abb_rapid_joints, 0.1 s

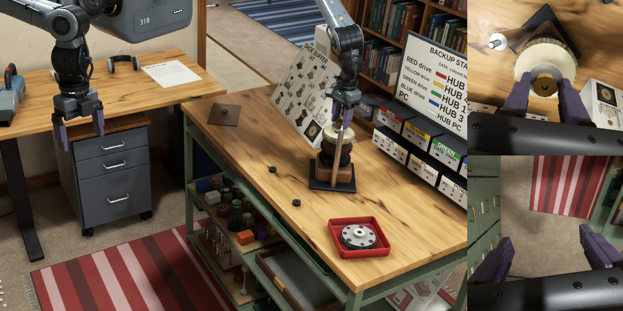R joints 16 110 -20 130 -75 12 125, 300 -463 394, 0 0 -100, 0 100 0, 94. L joints 98 37 -130 76 -57 15 -155, 561 346 228, 0 0 -100, -97 25 0, 41. Torso joints 672. Base. Camera 1340 -1090 1099, -55 64 -54, 74 67 3
T_ROB_R: MoveAbsJ [16.1,109.6,-20.2,129.6,-75.5,12.4,125.0], vmax, fine, tool0;
T_ROB_R: g_MoveTo 94.0;
T_ROB_L: MoveAbsJ [97.9,37.5,-129.8,75.6,-57.2,14.5,-154.5], vmax, fine, tool0;
T_ROB_L: g_MoveTo 40.7;
Set_torso [672.1];
Set_base [0.0,0.0,0.0];

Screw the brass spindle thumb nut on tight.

T_ROB_L: MoveAbsJ [96.4,38.3,-126.8,75.2,-59.1,13.1,-143.4], vmax, fine, tool0;
Set_base [0.1,0.1,0.0];
